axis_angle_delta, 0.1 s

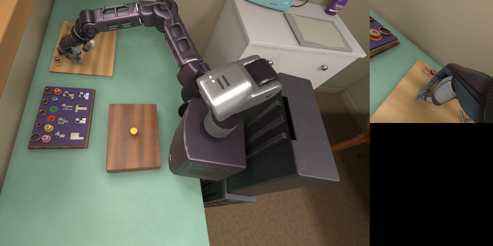R 566 -358 828, 0 0 -100, 99 11 0, 9, tips 13 24 105, 13 55 106, 5 37 62, -9 34 55, -18 33 50. Base. Camera 195 201 1490, -16 -47 -87, -97 -9 23

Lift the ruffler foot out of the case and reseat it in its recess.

position: -0.1 0.0 0.0; gripper: 0.3; thumb: 0.0 0.7 0.0; index: 0.1 -0.6 0.0; middle: 0.0 0.0 -0.1; ring: 0.0 0.0 0.0; little: 0.0 0.0 -0.1
base: 0.0 0.0 0.0
